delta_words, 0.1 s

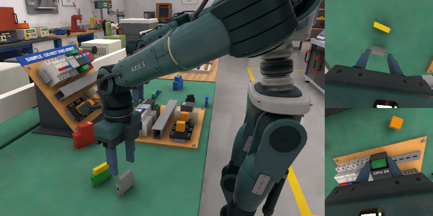R -95 339 921, 1 100 0, 24 0 97, 49. L -97 343 500, 1 100 0, 52 0 85, 51. Base. Camera 420, 0 37 93, 100 0 0

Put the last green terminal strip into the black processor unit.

R up 14 away 1 tipaway 0 L right 0 close 1 B500500500
